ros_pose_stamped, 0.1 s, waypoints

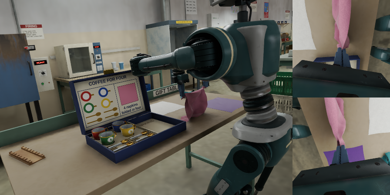R 380 -266 169, 1 17 -99, 100 -2 1, 2. L 397 -57 156, -2 -10 -99, -95 31 -1, 1. Base. Camera -371 860 449, 74 -63 -24, -66 -75 -10
right_pose: {position: {x: 0.3802, y: -0.2657, z: 0.1692}, orientation: {x: -0.711, y: -0.698, z: -0.063, w: 0.056}}
right_gripper: {position: 0.0019}
left_pose: {position: {x: 0.3972, y: -0.0567, z: 0.1558}, orientation: {x: 0.585, y: -0.809, z: 0.034, w: 0.039}}
left_gripper: {position: 0.0015}
base: {forward: 0.0000, left: 0.0000, turn_left: 0.000}

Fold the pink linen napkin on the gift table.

right_pose: {position: {x: 0.3783, y: -0.2521, z: 0.1854}, orientation: {x: -0.714, y: -0.696, z: -0.057, w: 0.050}}
right_gripper: {position: 0.0009}
left_pose: {position: {x: 0.3884, y: -0.0347, z: 0.1831}, orientation: {x: 0.685, y: -0.726, z: 0.043, w: 0.043}}
left_gripper: {position: 0.0009}
base: {forward: -0.0002, left: 0.0001, turn_left: 0.000}
